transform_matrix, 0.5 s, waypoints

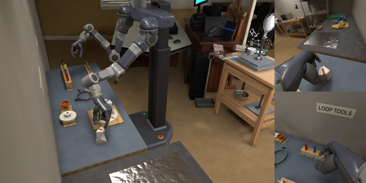R 499 -158 188, 8 48 -88, 100 -5 6, 15, tips 15 26 124, 15 68 125, 6 43 74, -10 40 66, -22 39 59. L 519 596 115, 30 30 -90, 64 -77 -4, 29, tips 15 -16 124, 15 -78 125, 7 -43 74, -10 -40 66, -22 -39 60. Base. Camera 683 1518 885, -32 -79 -53, -93 38 -1
right matrix: 0.019 0.997 0.077 0.499 0.877 -0.053 0.478 -0.158 0.480 0.059 -0.875 0.188; gripper: 0.015; thumb: 0.015 0.026 0.124; index: 0.015 0.068 0.125; middle: 0.006 0.043 0.074; ring: -0.010 0.040 0.066; little: -0.022 0.039 0.059
left matrix: 0.707 0.638 0.305 0.519 0.564 -0.769 0.302 0.596 0.427 -0.041 -0.903 0.115; gripper: 0.029; thumb: 0.015 -0.016 0.124; index: 0.015 -0.078 0.125; middle: 0.007 -0.043 0.074; ring: -0.010 -0.040 0.066; little: -0.022 -0.039 0.060
base: 0.000 0.000 0.000

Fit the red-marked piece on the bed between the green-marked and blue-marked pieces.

right matrix: 0.019 0.997 0.077 0.499 0.877 -0.053 0.478 -0.159 0.481 0.059 -0.875 0.188; gripper: 0.016; thumb: 0.014 0.025 0.124; middle: 0.006 0.043 0.075; little: -0.021 0.039 0.059
left matrix: 0.706 0.640 0.303 0.520 0.565 -0.767 0.303 0.596 0.426 -0.043 -0.904 0.094; middle: 0.007 -0.044 0.073; little: -0.021 -0.039 0.059
